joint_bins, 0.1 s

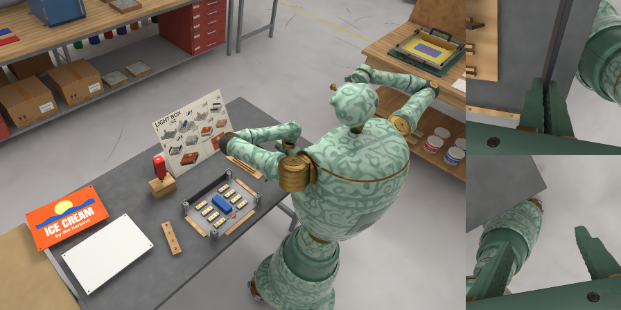R joints 117 77 -99 134 -117 118 18, 319 -312 317, 0 0 -100, 0 -100 0, 68. L joints 78 20 -95 121 106 -108 -119, 307 33 144, 0 0 -100, -97 -26 0, 4. Torso joints 393. Base. Camera -458 808 1305, 58 -37 -73, -49 -87 5

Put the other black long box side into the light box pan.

128 128 128 128 128 128 128 157 128 128 128 128 128 128 128 1 128 128 128 128
